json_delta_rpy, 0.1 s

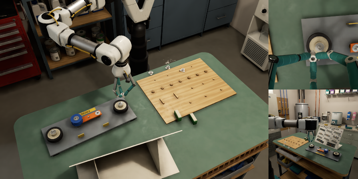R 483 -338 116, -1 -2 -100, -54 -84 2, 11, tips 0 -12 199, 10 6 199, -9 6 199. Base. Camera 1289 -651 1066, -62 29 -73, 45 89 -2

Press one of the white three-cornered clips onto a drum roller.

{"arm": {"position": {"x": -0.1, "y": -1.0, "z": 0.0}, "grip": 0.00}}
